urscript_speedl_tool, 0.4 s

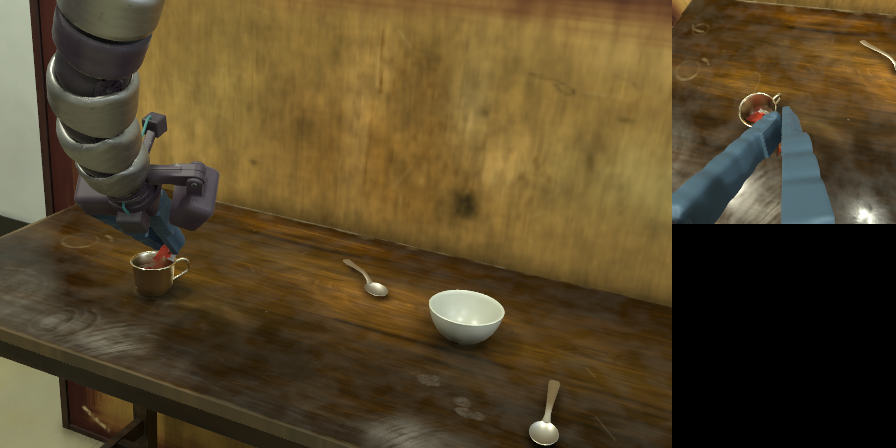R -209 478 1085, 14 71 69, 99 -8 -11, 1. Camera 592, 2 37 93, 100 -6 0

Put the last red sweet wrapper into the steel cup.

speedl(in_tool([0.029, -0.034, 0.004, -0.06, -0.03, 0.49]), a=5)
rq_move(255)
